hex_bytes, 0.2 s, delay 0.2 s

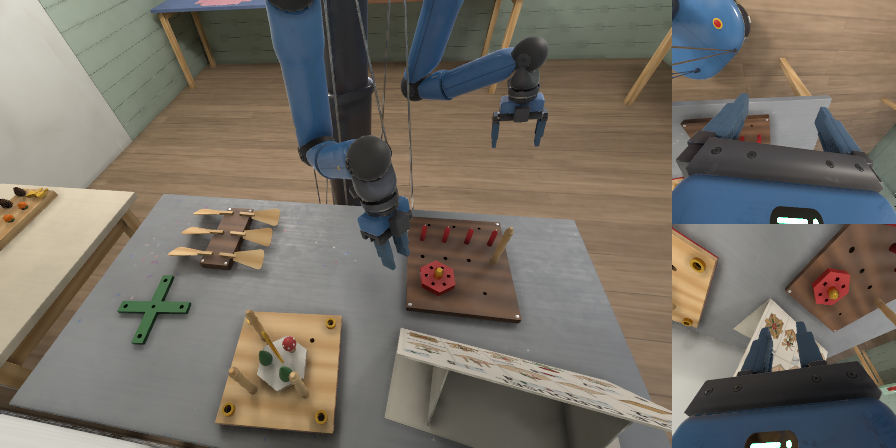R 80 538 369, 23 94 -25, 73 0 69, 35. L 459 548 744, 15 98 -13, 94 -18 -30, 94. Base. Camera 721, -6 76 65, 100 8 0

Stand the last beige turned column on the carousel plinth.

6F5A2B8667EC8037DDA16800800800800800800000800800800
